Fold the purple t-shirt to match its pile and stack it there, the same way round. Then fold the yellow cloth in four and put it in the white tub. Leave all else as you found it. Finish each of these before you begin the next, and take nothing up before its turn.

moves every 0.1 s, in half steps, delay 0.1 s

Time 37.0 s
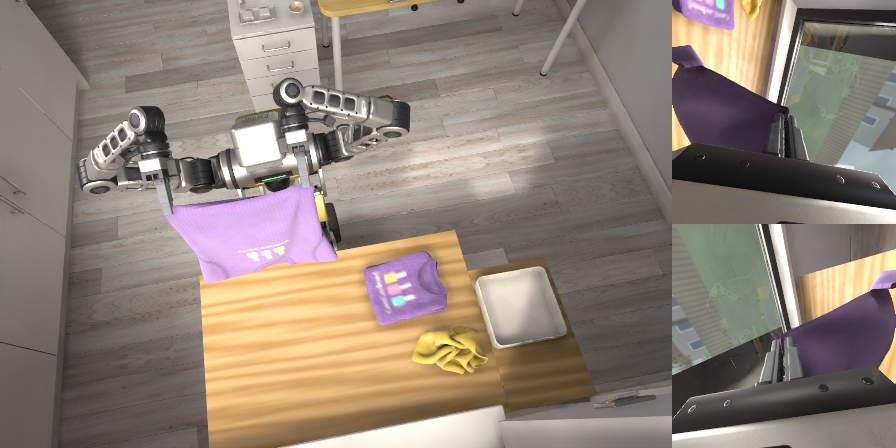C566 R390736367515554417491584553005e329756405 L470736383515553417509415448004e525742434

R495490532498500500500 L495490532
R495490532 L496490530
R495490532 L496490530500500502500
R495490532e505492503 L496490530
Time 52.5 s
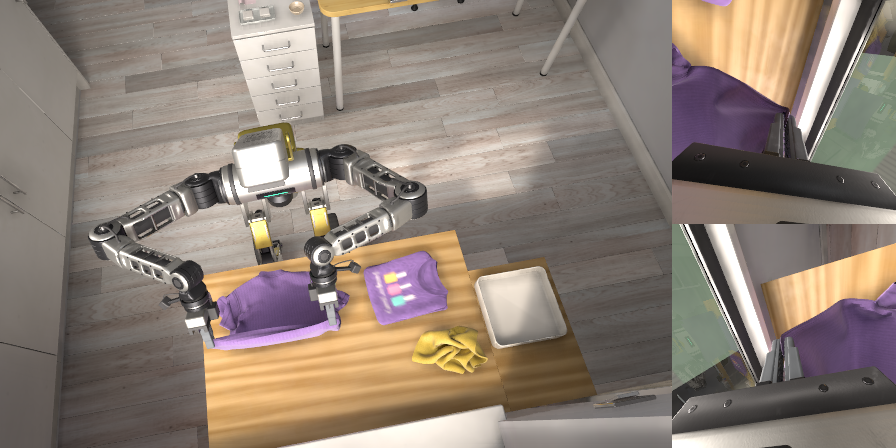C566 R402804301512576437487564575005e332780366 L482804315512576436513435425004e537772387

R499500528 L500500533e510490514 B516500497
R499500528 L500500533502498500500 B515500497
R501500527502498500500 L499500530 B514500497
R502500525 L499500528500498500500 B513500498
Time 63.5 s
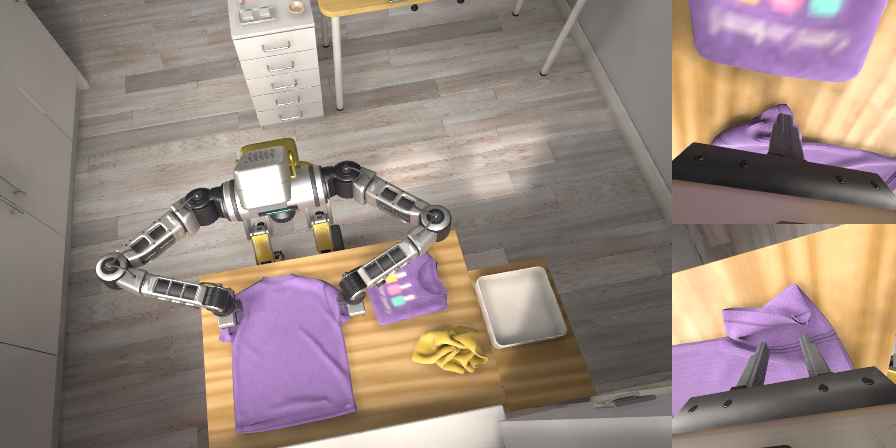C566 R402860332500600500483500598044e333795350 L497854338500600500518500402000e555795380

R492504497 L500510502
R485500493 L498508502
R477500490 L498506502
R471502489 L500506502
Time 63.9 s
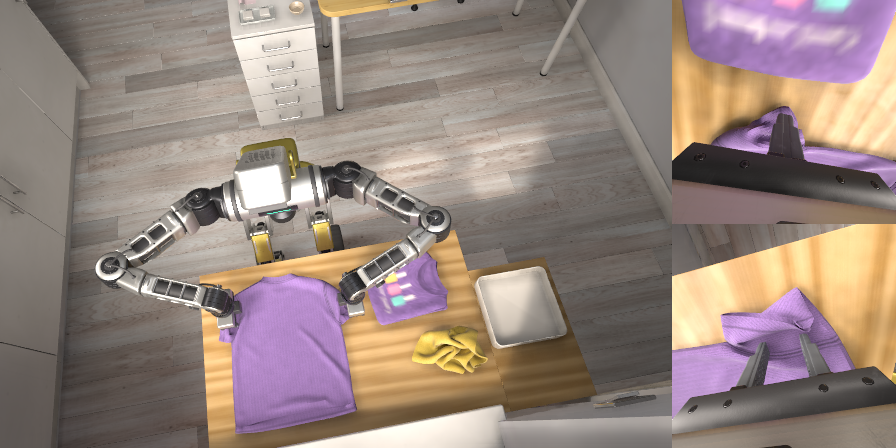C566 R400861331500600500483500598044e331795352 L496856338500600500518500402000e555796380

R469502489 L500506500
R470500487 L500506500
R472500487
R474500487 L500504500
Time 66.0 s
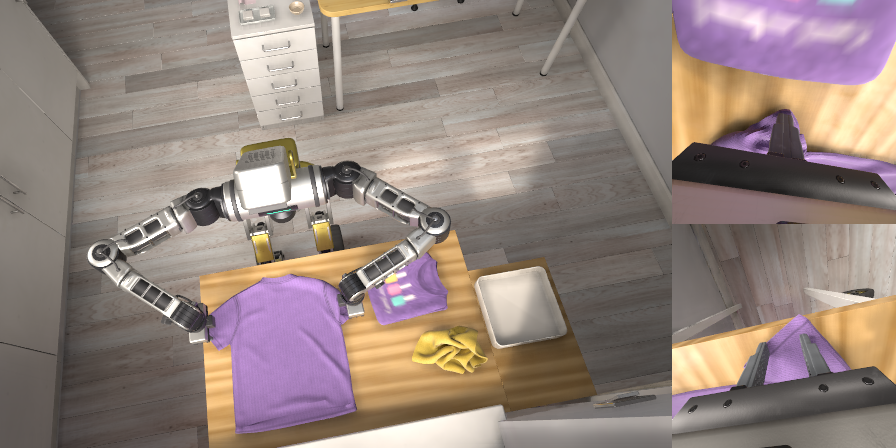C566 R382861321500600500483500598044e323799362 L496859338500600500518500402000e555797380

R500506500 L500504500
R500506500
L500504500
R500504500
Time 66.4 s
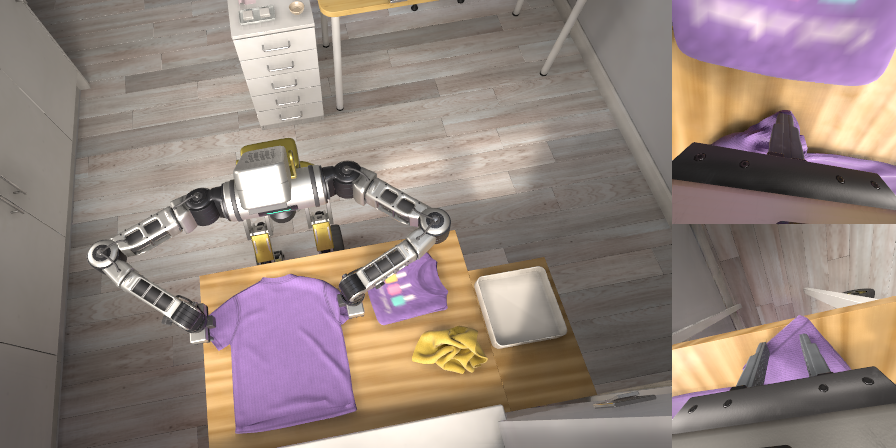C566 R382862321500600500483500598044e323799362 L496860339500600500518500402000e555797380

R500506500 L500504500
hold
L500504500
hold
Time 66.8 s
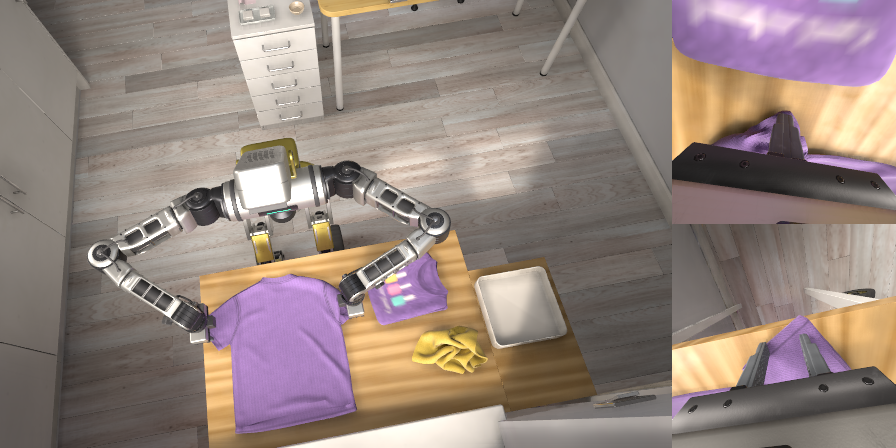C566 R382862321500600500483500598044e323799362 L496860339500600500518500402000e555798380

R500504500 L502504502
L505504505
L507504507
L509502510
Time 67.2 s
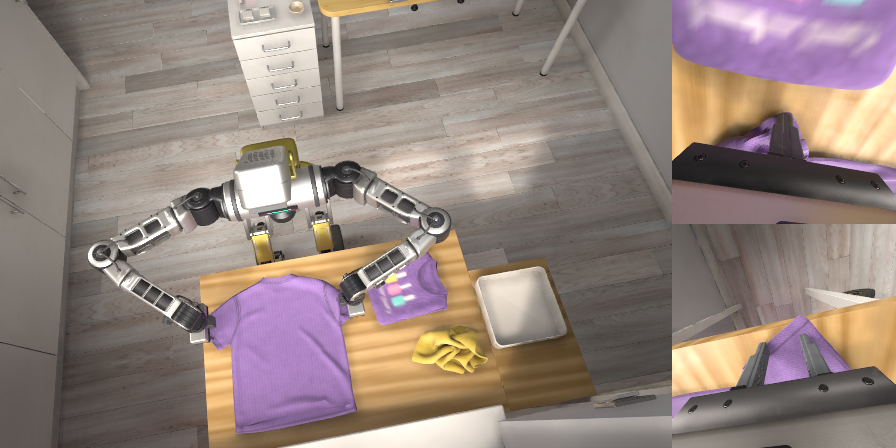C566 R382862321500600500483500598044e323799362 L497861340500600500518500402000e556798381

L510502512
R500504502 L510504512
R500504502500498500500 L510504514
L510504514
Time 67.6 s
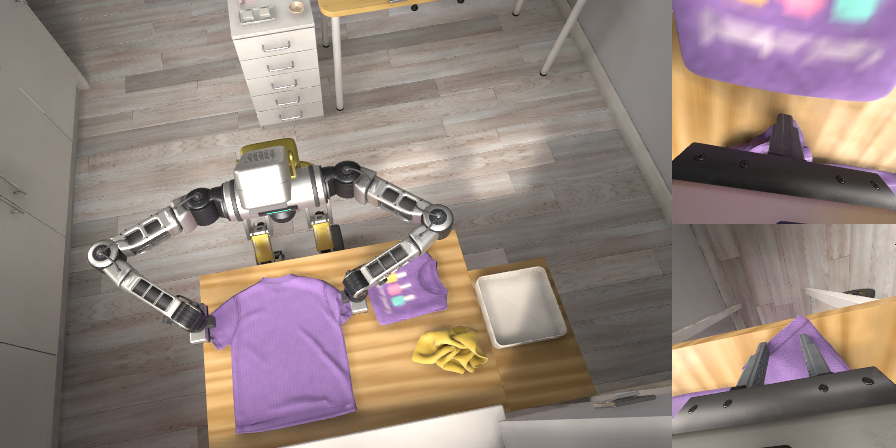C566 R382862321500600500482500598044e323799362 L499862342500600500518500402000e557799384

R500504502 L509504516
R499504504 L506504515
L504502515
R497506504 L504504515
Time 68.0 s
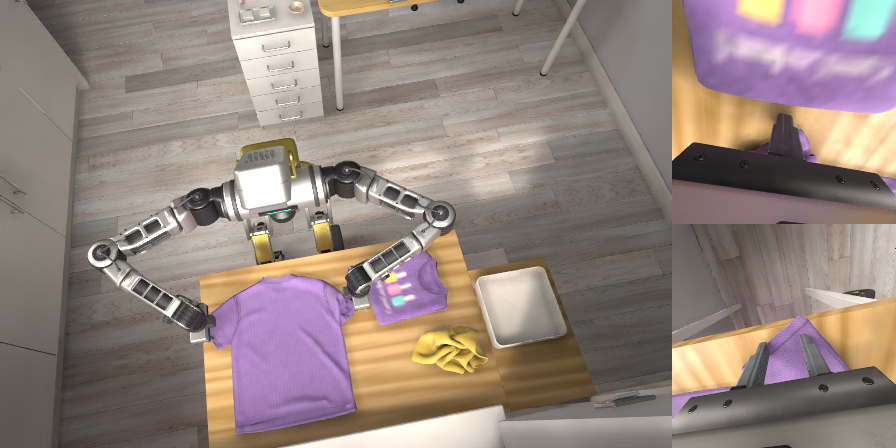C566 R382862322500600500482500598044e322799362 L501862346500600500518500402000e559799387

R497506506 L502504514
R498504510 L499504516
R498504512 L499504516
R498506512 L501504516
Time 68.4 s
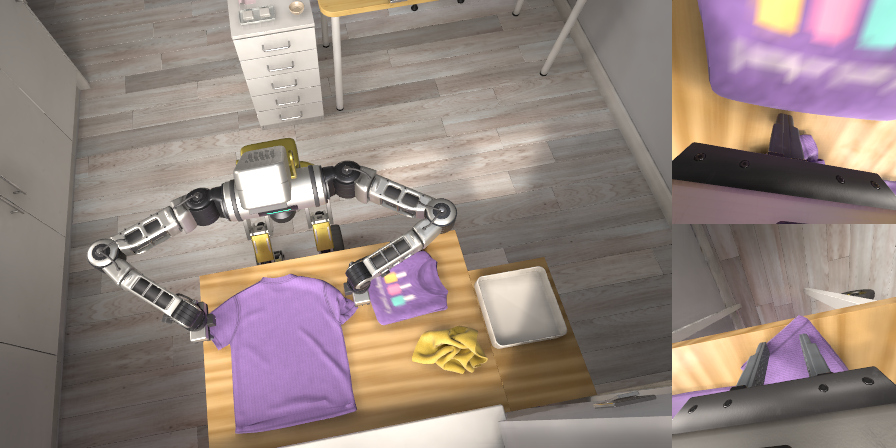C566 R382862323500600500482501598044e322799363 L501863349500600499518499402000e560800389

R498506514 L501506518
R497506518 L501506520
R497506520 L500504522
R496504522 L498504524
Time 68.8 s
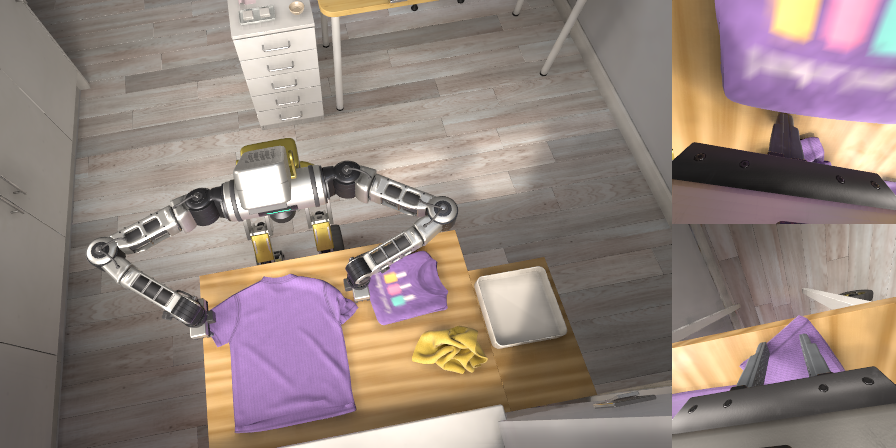C566 R381862326500600499482501598043e321800365 L501863352500600499518499402000e561800391

R496504524 L498504522
R496506522 L498504522
R497504520 L499504520
R497504520 L497504518
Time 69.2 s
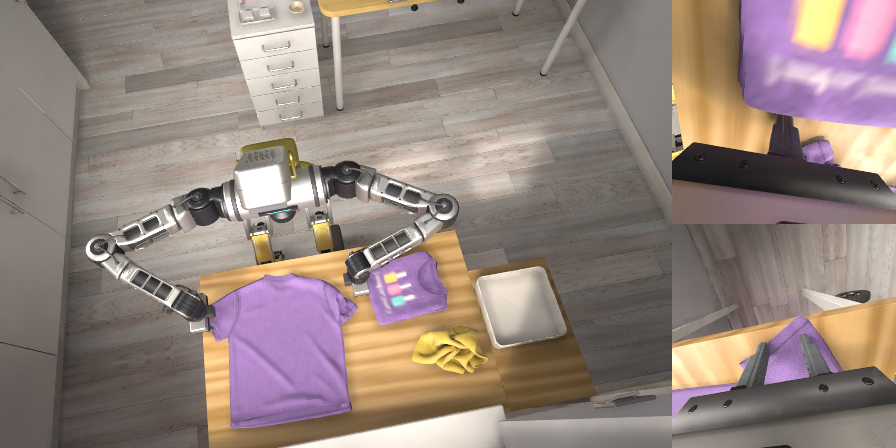C566 R381862330500600499482501598043e319800368 L501863356500600499518499402000e562800393

R497504516 L497504516
R498504514 L498504514
R498506512 L498504510
L499504508
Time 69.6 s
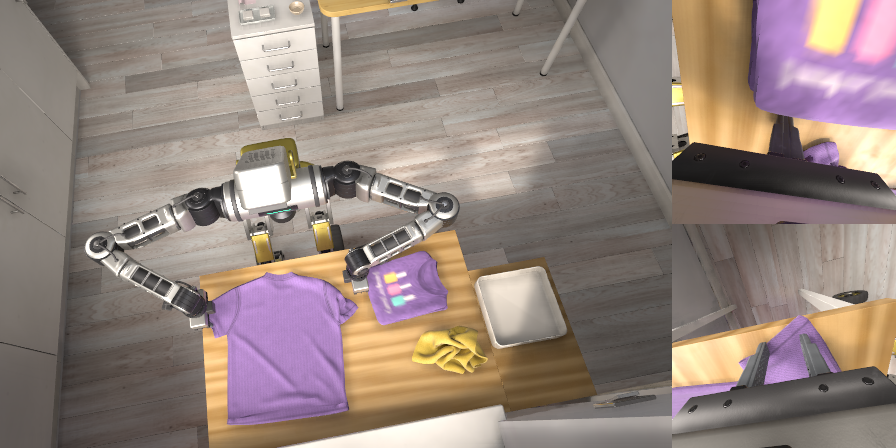C566 R380862333500600499482501598043e318801369 L500863358500600499518499402000e563800394

hold
hold
L500498502502504500500
L497494504502510500510
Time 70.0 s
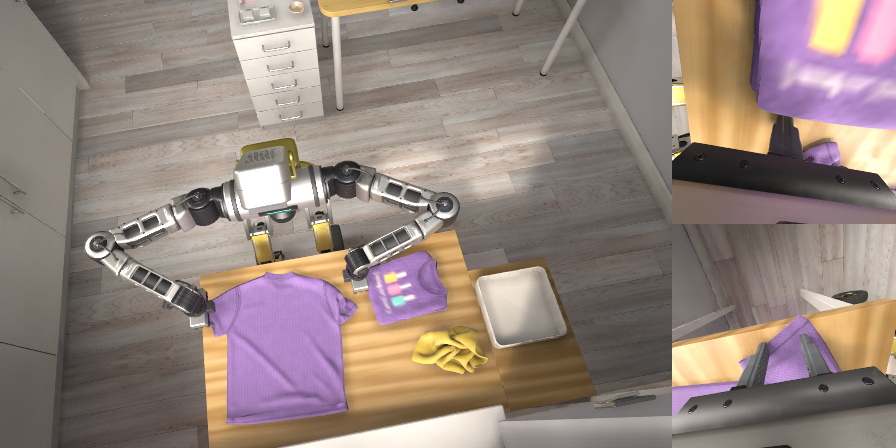C566 R380862333500600499482501598043e318801370 L500863359500600500516500401000e563800394

R497504504 L496484499502516500508
L497478495502520500505
L497474493500524500500
L497472493500528500506
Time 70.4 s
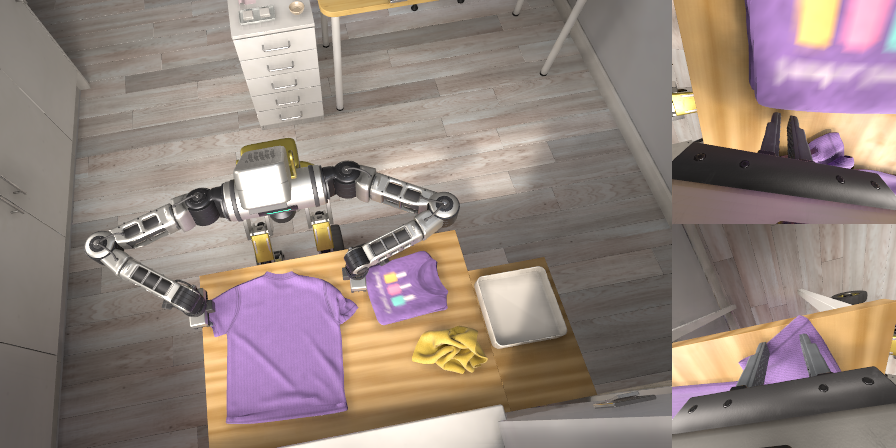C566 R380862333500600500482501598043e318801370 L499858358500600500499500400017e562799393

L495476491502534500500
L496482489502536500504
L496488489500536500500
L496492487500538500504
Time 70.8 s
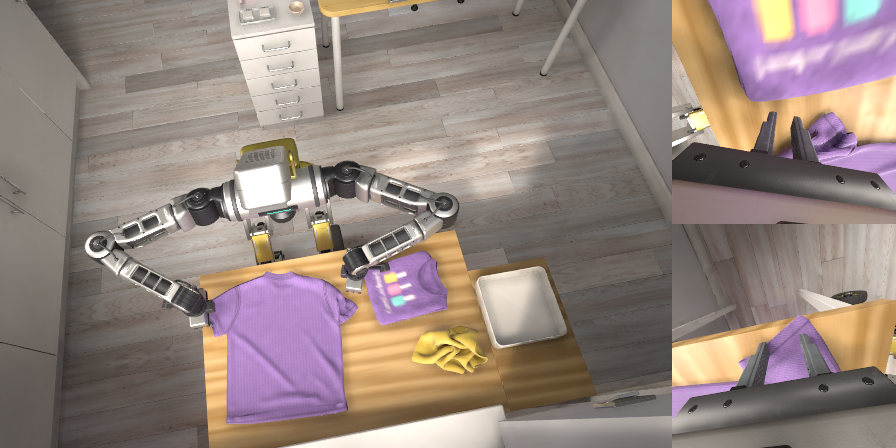C566 R380862333501600500482501598044e318801370 L499854356500600501476501403021e561797391

L494496485500538500500
L495496483500538500504
L495496481500538500500e496492489
L495498481500536500504
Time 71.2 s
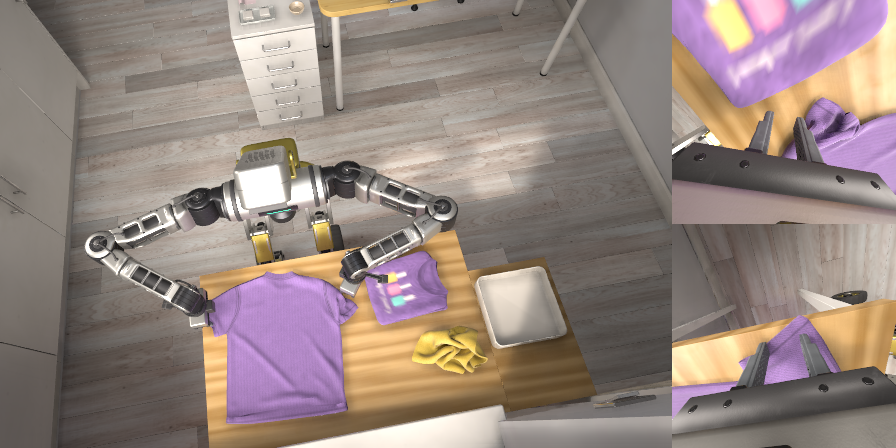C566 R380862333501600500482501598044e318801370 L497853352500600501446501416033e560797388

L495498479500536500500
L497496479500538502504
L497498479500538502500
L497498479500538500504
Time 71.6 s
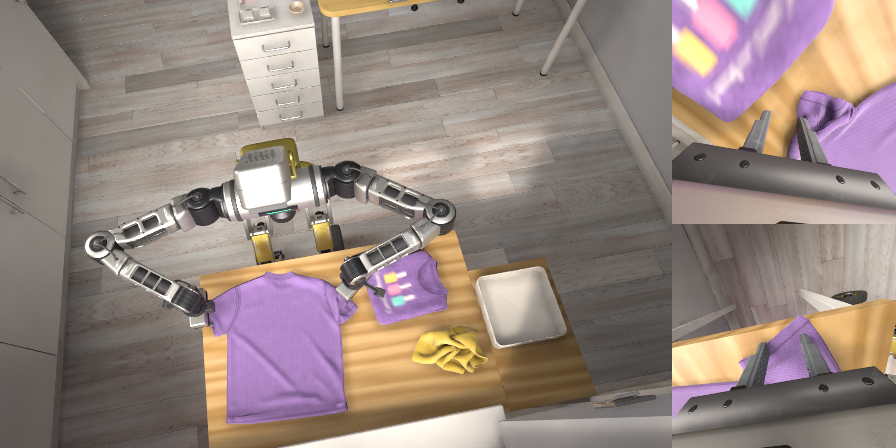C566 R380862333501600500482501598044e318801370 L497853348499600501426500432037e558797386

L497498479500536500500
L497500481500536500504
L497500481500538500500
L499500482500538500500
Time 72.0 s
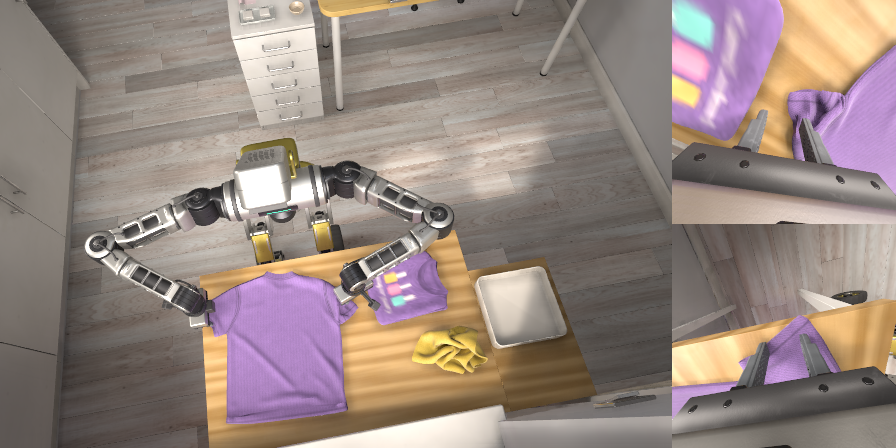C566 R380862333501600500482501598043e318801370 L496853343500600502409500459045e557797383

L499502484500538500500
L500504486500536500500e495498493
L500508486500536500500e495498493
L500510488498534502500
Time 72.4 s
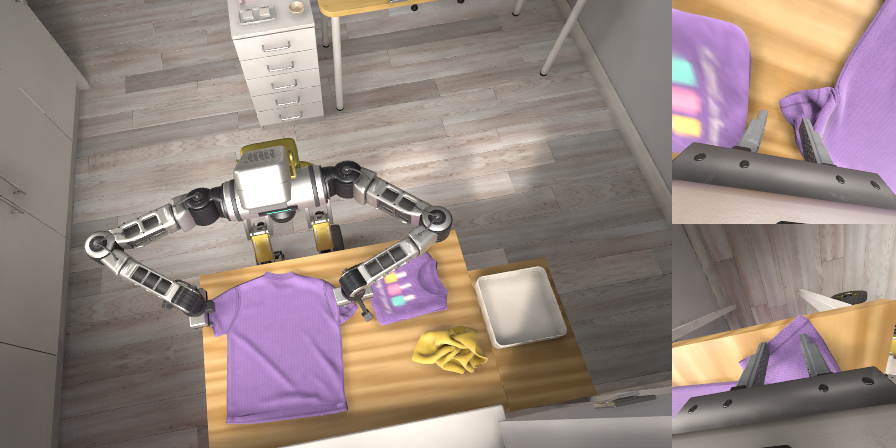C566 R380862333501600500482501598043e318801370 L497854340500600502402500483045e555797381

L500512490498530502500
L499514494500526500500
L498520498500520500500
L500526500500514500500
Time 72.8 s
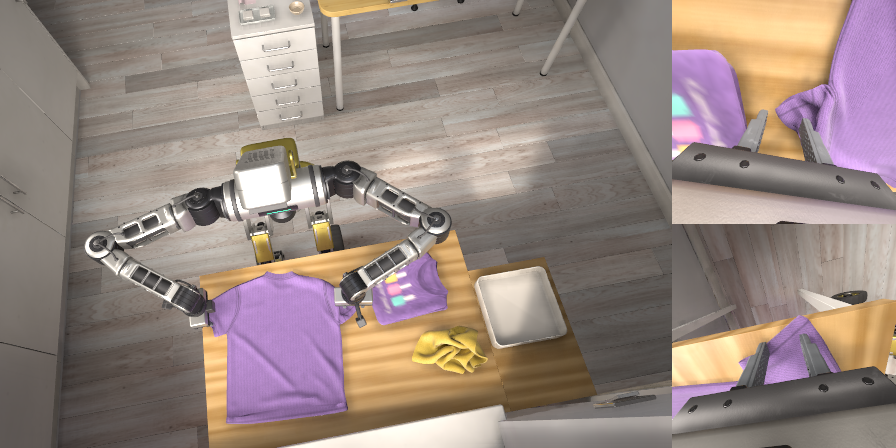C566 R380862333501600500482501598044e318801370 L496857339500600501400500503045e555799380

L502528500500510500500
L500526500500506500500
L500516500500504500500
L500506500
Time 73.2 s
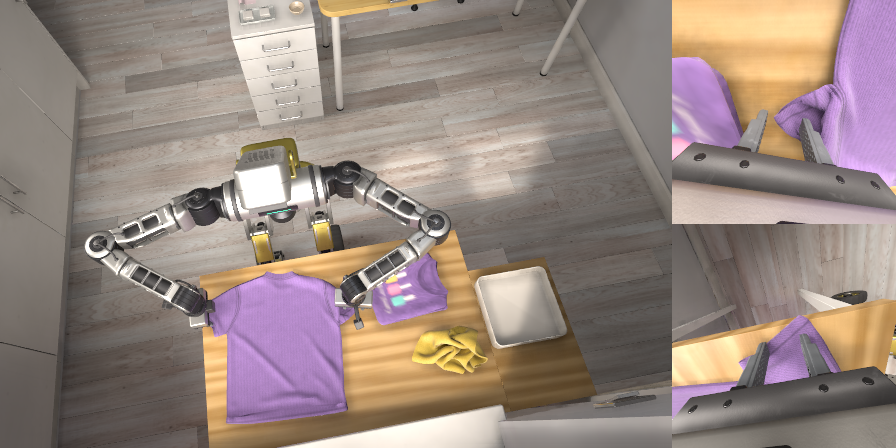C566 R380862333501600500482501598044e318801370 L497862339500600501400500509045e555801380

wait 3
L500502500
L500504500
L500504500
L500504500500500500494
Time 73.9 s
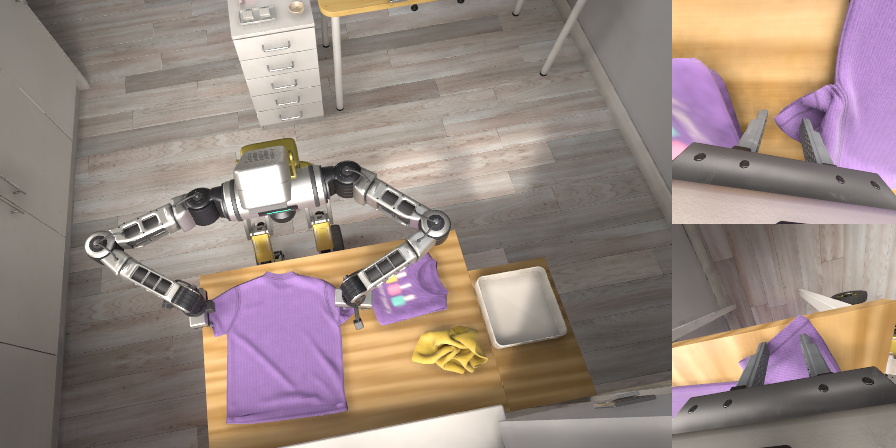C566 R380862333501600500482501598043e318801370 L497862339500600501400499508045e555802380

hold
hold
hold
L500504500500500498493
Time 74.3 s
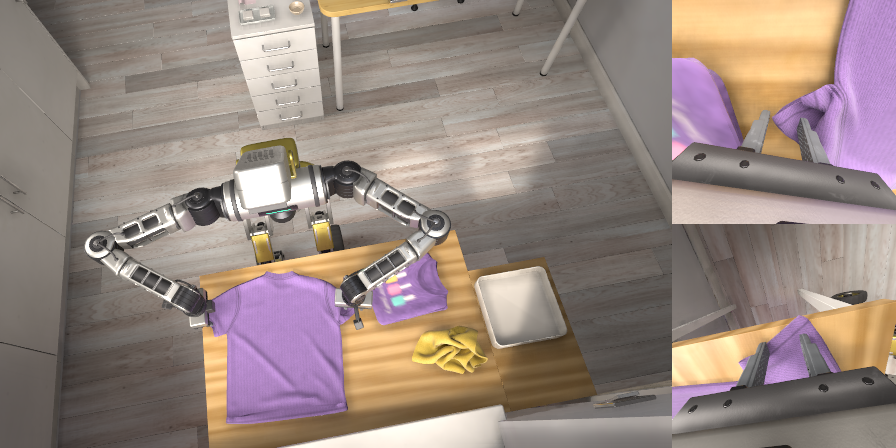C566 R380862333501600500482501598043e318801370 L496863339499600501400499509039e555802380

hold
hold
hold
L500504500500500500490
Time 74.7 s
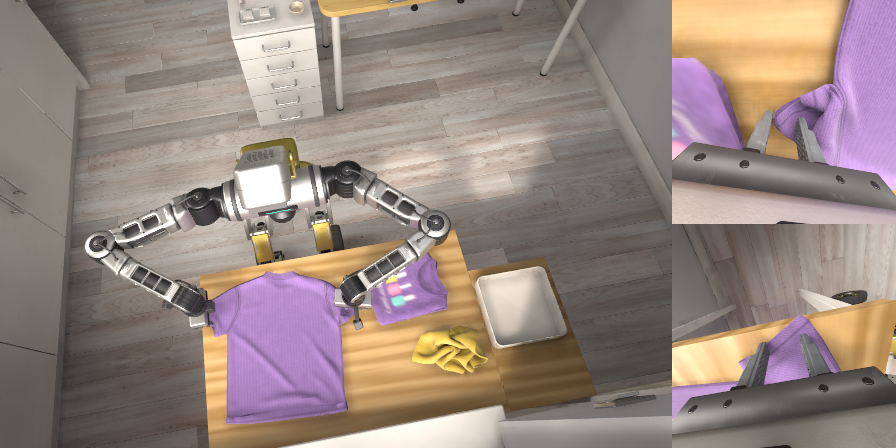C566 R380862333501600500482501598043e318801370 L496863339500600501400499509032e555802380

L500504500500500500490
L502504500500500498503
hold
L502506500500498498495
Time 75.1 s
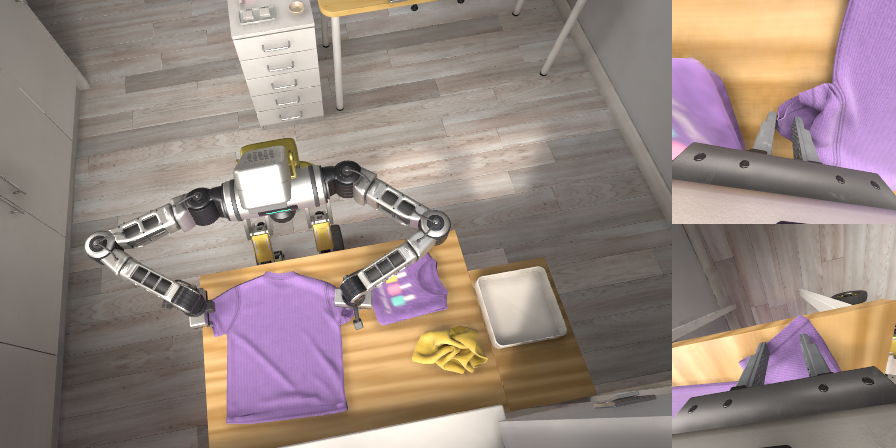C566 R380862333501600500482501598043e318801370 L497862339500600501400500509025e555802380

L500506500500500500490
hold
L502506500500500500504
L502504500500498498496
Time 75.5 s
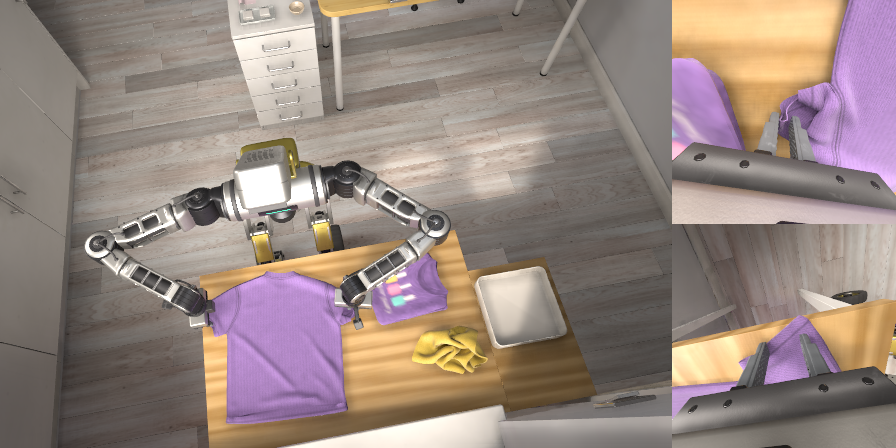C566 R380862333501600500482501598043e318801370 L497863339499600501400499508020e555802381

hold
L500506500
hold
L500506500502500500494
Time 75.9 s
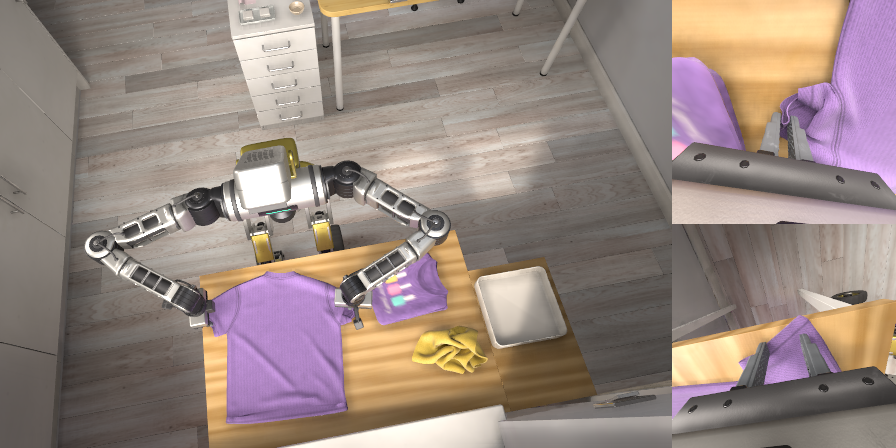C566 R380862333501600500482501598043e318801370 L496863339500600501400500508003e555802380

L500506500502500500494
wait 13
L502504500
hold
L500506500
hold
hold
hold
hold
hold
hold
hold
hold
hold
hold
hold
L502504500
hold
L500506500
hold
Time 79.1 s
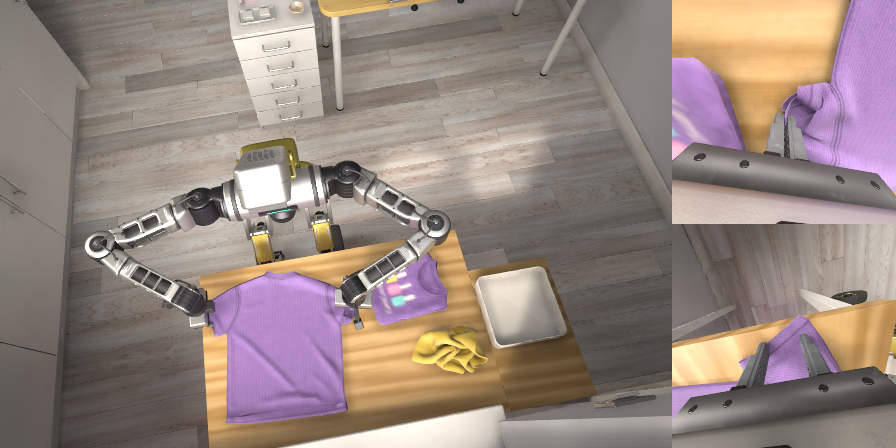C566 R380862333501600500482501598043e318801370 L496863339499600501400499508003e555802380

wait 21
L502502502
L503498505
L507494509498500498500
L506490511
L508488513498502500500
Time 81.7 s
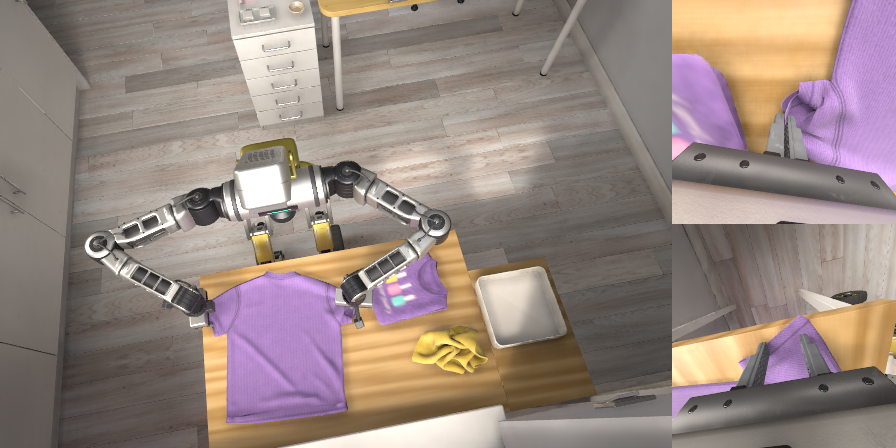C566 R380862333501600500482500598044e318801370 L497861341500600501400500508003e556801382

L508488515
L507490517500498500500
L509492520500494500500
L508494522500492500500
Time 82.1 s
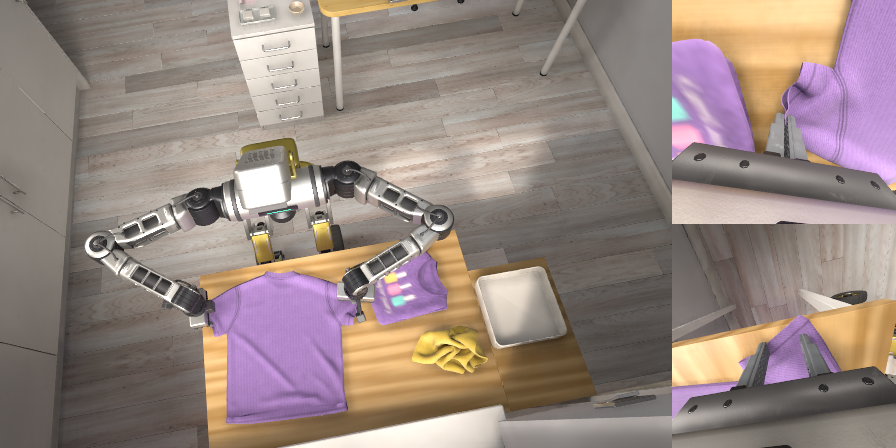C566 R380862333501600500482500598044e318801370 L499859344500600500400500507003e558801386

L506494523500492500500
L506494525500492500500
L506496527500490500500
L504498525500490498500
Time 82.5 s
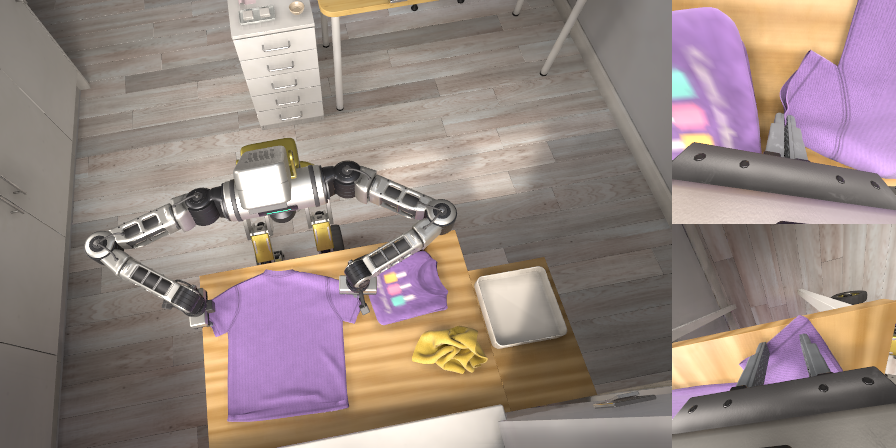C566 R380862333501600500482500598044e318801370 L501858350500600499400500500003e561800390

L502500525502490498500
R499506504 L500500524502492500500
L498500524500492500500
R497504508 L498500524500490500500
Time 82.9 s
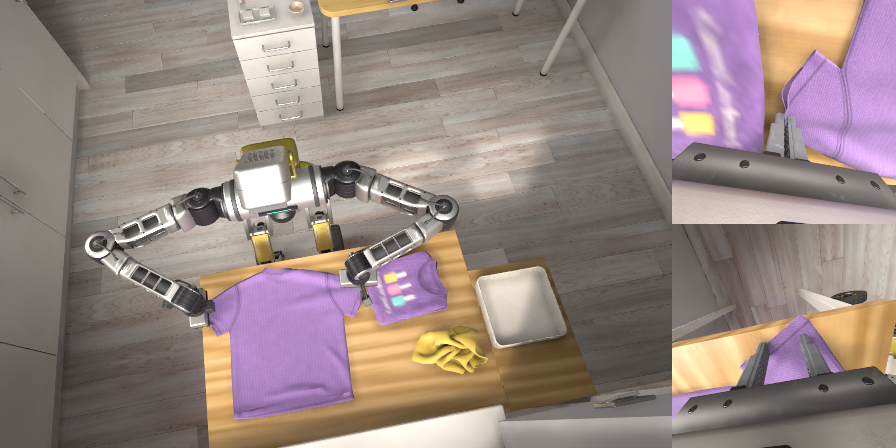C566 R380862333500600499482501598043e318801370 L501858355500600500400500494003e562801393

R496506510 L496500524500490500500
R498506512 L496500524500492500500
R498504512 L499500520500492500500
R496506511 L499500518502492500500
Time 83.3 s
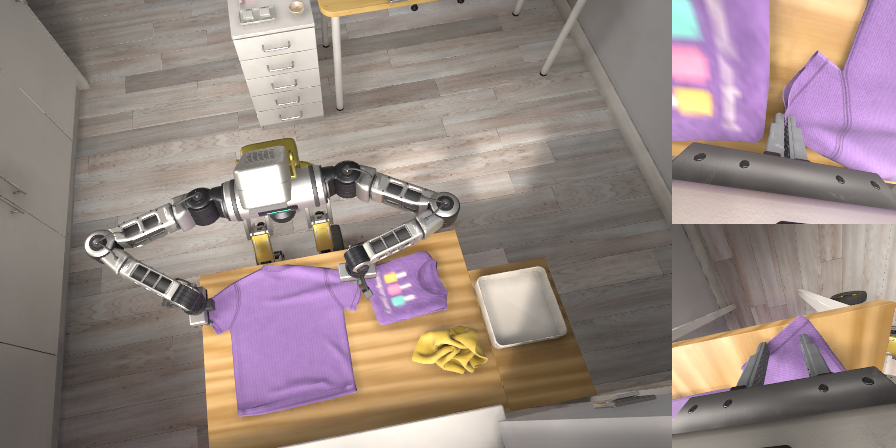C566 R380862335500600500482501598044e317801371 L500858360500600500401500486003e563801395

R496506510 L497500516502494500500
L496500511500496500500
R499506506 L499500508
hold
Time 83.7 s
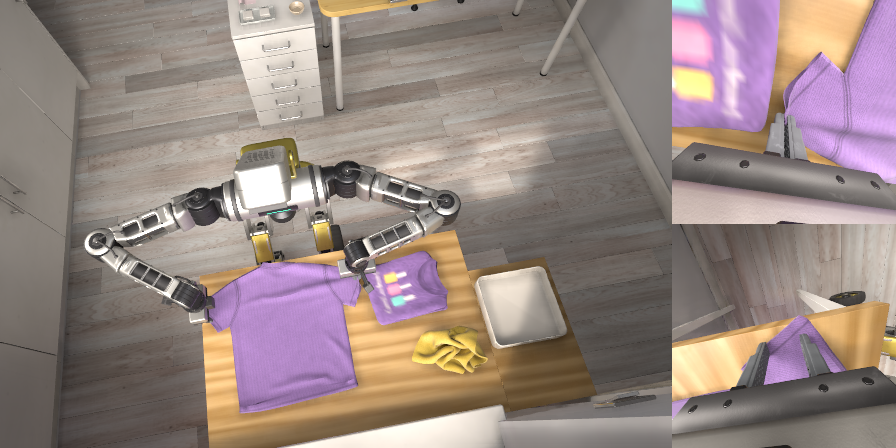C566 R380862336500600499482501598043e317801372 L499858363500600500401500483003e563801396

hold
hold
hold
R498490502
R498474500502498500500
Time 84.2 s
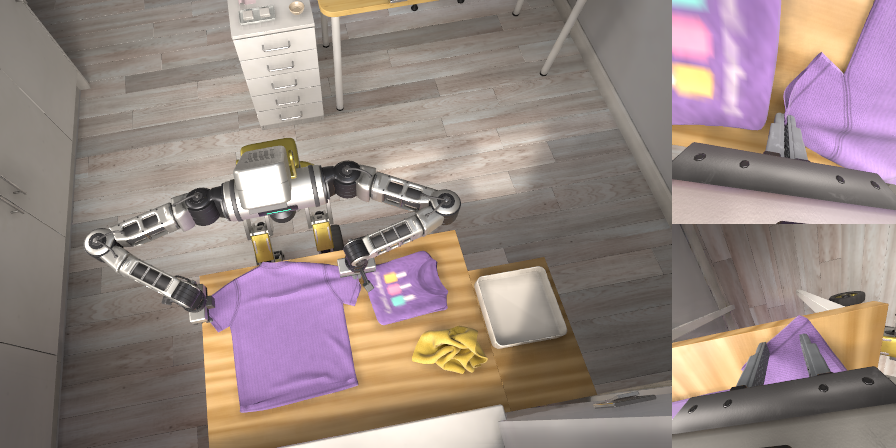C566 R380862336500600500482500598044e317801372 L499858363500600500401500483003e564801396

R501460494500494500500
R502456488500492502509
R503468484502480502500
R504486478502468500507
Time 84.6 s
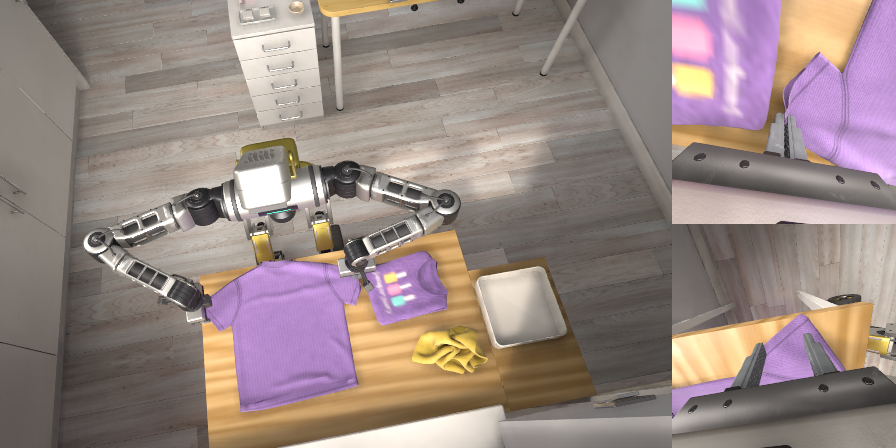C566 R380853334499600500473500596053e318799370 L499858363500600500401500483003e564801396

R502496474500464500500
R503496472500464500508
R501496468500464500500
R502496464500464500507
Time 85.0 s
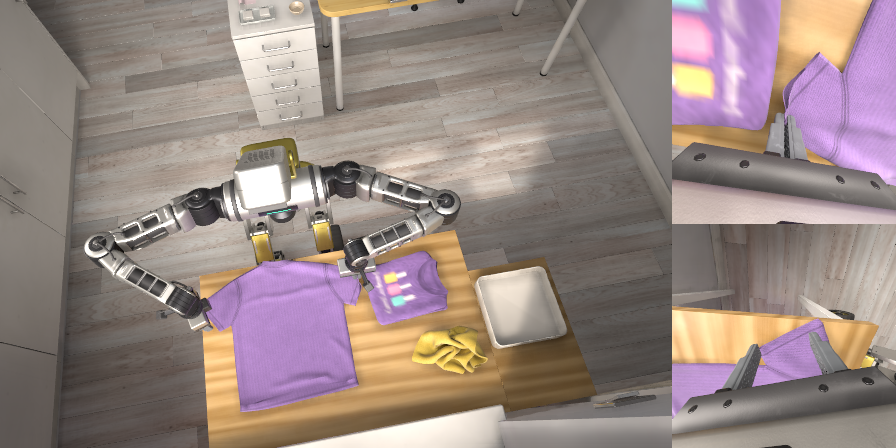C566 R380852327499600501445499584075e320799366 L499858363500600500401500483003e564801396

R503496460500462500500
R505498458500462500508
R503498456500464500500e516488476
R502498452500464500507
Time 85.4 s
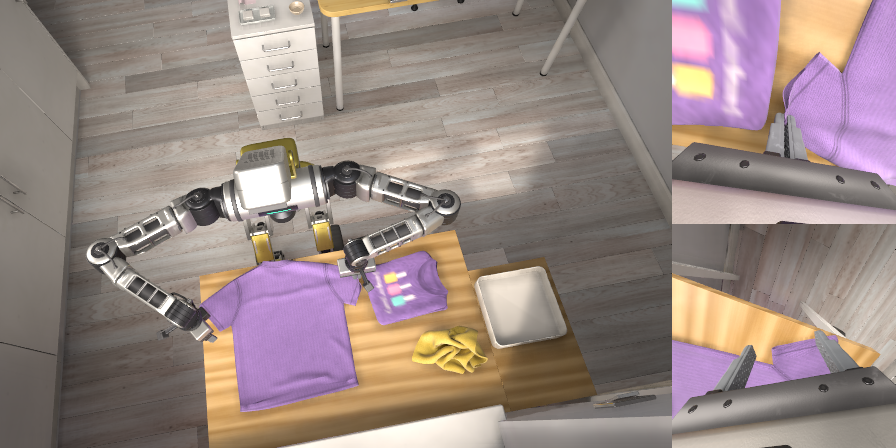C566 R381852317499600501424499565090e324797361 L499858363500600500401500483003e564801396

R503498446498464500500 L500500500
R503500444498464500508
R504500440500462500500
R504500438500462500506
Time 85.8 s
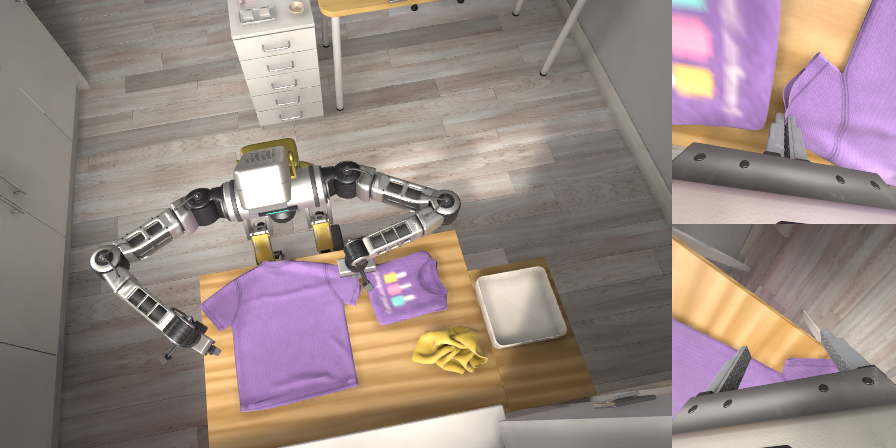C566 R382852305499600501409499541104e329796354 L499858363500600500401500483003e564801396

R504500438500466500500
R504498440498468500504
R505500448498472500500
R503500456500478500500
